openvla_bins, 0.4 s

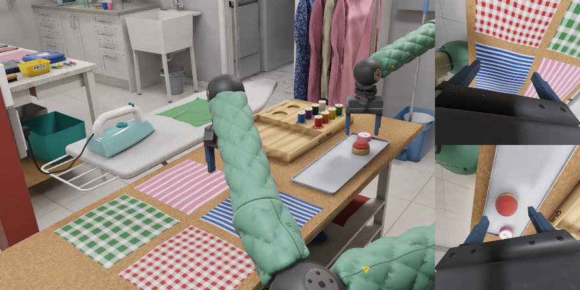R 494 -47 1515, 5 90 43, -99 -1 15, 84. L 30 71 1085, 6 90 43, -75 -24 61, 110. Base. Camera 706, -5 -91 -42

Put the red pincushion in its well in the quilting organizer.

130 161 142 128 128 128 194 128 128 128 128 128 128 255 128 128 128
